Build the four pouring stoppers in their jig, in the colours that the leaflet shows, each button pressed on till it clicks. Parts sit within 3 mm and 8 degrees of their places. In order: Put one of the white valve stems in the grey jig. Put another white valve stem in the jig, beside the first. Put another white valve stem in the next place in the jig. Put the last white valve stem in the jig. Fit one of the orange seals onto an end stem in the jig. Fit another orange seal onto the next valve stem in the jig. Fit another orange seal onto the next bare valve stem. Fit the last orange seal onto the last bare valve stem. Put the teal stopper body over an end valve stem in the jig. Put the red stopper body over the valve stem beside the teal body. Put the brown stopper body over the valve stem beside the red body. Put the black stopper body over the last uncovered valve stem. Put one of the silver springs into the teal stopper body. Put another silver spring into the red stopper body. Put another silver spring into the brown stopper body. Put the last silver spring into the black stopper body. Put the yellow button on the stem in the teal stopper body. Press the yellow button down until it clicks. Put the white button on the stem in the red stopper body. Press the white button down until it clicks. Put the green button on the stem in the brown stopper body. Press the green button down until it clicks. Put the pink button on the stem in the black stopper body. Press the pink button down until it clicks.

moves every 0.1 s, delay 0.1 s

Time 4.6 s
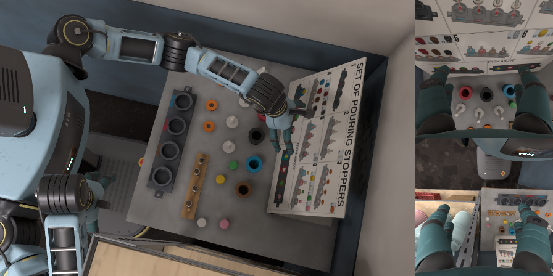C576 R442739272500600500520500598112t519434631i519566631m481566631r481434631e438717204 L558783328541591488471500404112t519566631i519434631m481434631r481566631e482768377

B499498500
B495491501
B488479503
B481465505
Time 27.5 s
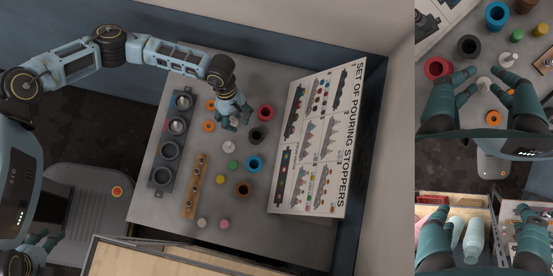C576 R417739241500600500517500599112t519434631i519566631m481566631r481434631e415717173 L524812341523591465416500445016t519516631i519483631m481482631r481516631e437766381

Lt500494500i500506500m500504501r500494500
Lt500494500i500506500m500504501r500494500
Lt500494500i500506500m500505500r500494500
L497498499t500494500i500506500m500506500r500497500
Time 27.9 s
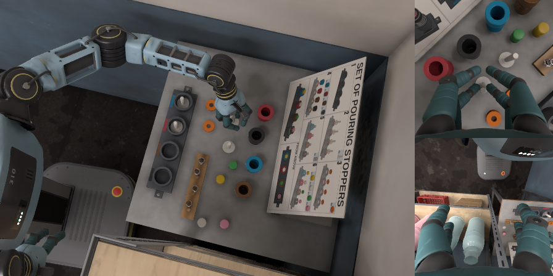C576 R416739241500600500517500599112t519434631i519566631m481566631r481434631e415717173 L524812341523591465416500445005t519510631i519489631m481485632r481511632e437766381

L491491495i500506499m500501499r500499499
L481484490t500498499i500503499m500505498r500495498
L466479482t500497497i500506497m500509496r500490496
L453478476t500498498i500504497m500507497r500492497
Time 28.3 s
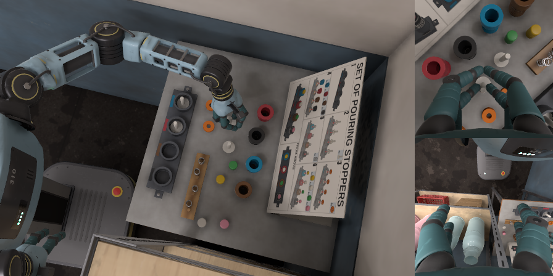C576 R417739241500600500517500599112t519434631i519566631m481566631r481434631e415717173 L519808338524591465417501445000t519506631i519493631m481486632r481511632e434765385

L443479471
L440480469i500503498
L439481468i500503499
L439483469
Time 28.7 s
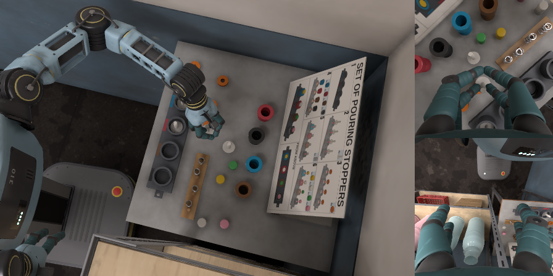C576 R416739241500600500517500599112t519434631i519566631m481566631r481434631e415717173 L499801328525590465417502445000t519506630i519493630m481486631r481510632e425761393

L439487469
L442492471
L454500477
L468507484
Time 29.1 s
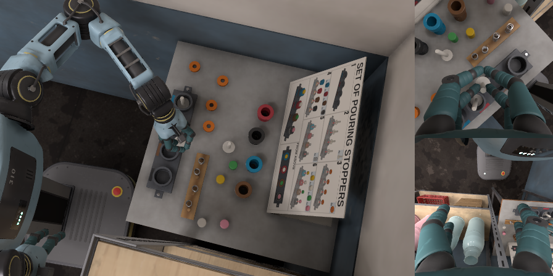C576 R416739241500600500517500599112t519434631i519566631m481566631r481434631e415718173 L480798319525591465417502445000t519506630i519493630m481486631r481510632e420757398

L482510490
L492509496
hold
L499502500
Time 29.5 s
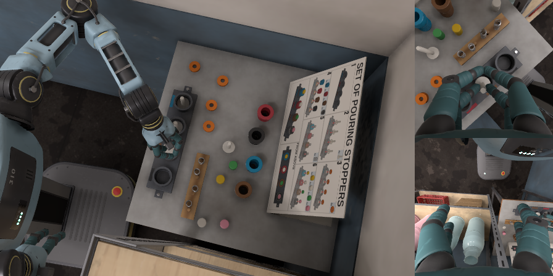C576 R417739241500600500517500599112t519434631i519566631m481566631r481434631e415718173 L475801317524591465417500445000t519506630i519493630m481486631r481510632e418757398

hold
hold
L499504498
L498509498
L498514498
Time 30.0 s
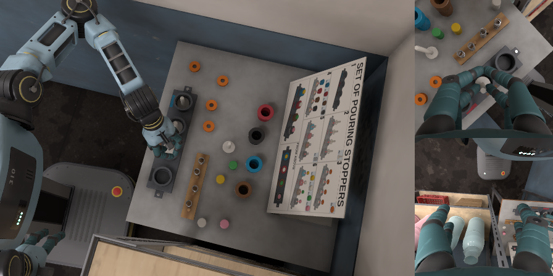C576 R416739241500600500517500599112t519434631i519566631m481566631r481434631e415717173 L475802317523591465416500445000t519506630i519493630m481486631r481510632e418758398

L498515499
L499515499
L499513499
L499509500
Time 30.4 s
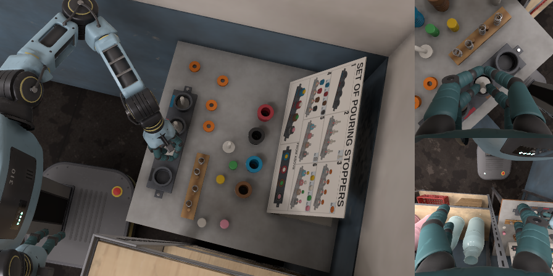C576 R416739241500600500517500599112t519434631i519566631m481566631r481434631e415717173 L475808316523591465416500445000t519506630i519493630m481486631r481510632e418760398

hold
hold
Lm500507498
hold
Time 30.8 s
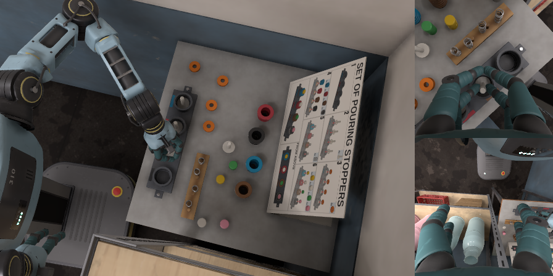C576 R416739241500600500517500599112t519434631i519566631m481566631r481434631e415717173 L475809316524591465416500445000t519506630i519493630m481486631r481510631e418760398

hold
Lt500502500i500499500m500504499r500498499
Lt500509500i500492500m500498499r500505499
Lt500513501i500488501m500494500r500509500
Li500489501m500494500r500510500
Lm500495500r500507500
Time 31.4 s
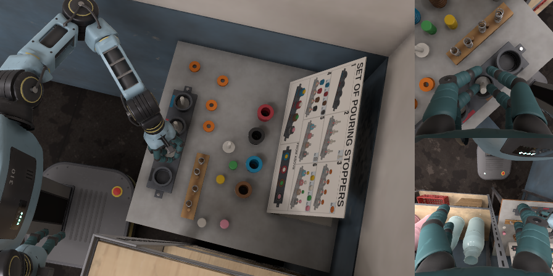C576 R416739241500600500517500599112t519434631i519566631m481566631r481434631e415718173 L475809316523591465416500445015t519516631i519485631m481483631r481515631e418760398

Lm500498500r500503500
Lt500501500
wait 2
L499489499
L502479500
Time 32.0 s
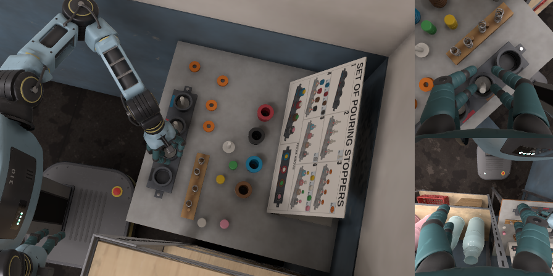C576 R416739241500600500517500599112t519434631i519566631m481566631r481434631e415718173 L475809316523591465416500445023t519520631i519480632m481480631r481520631e418760398

L513471501
L529470503
L545478505
L557488506
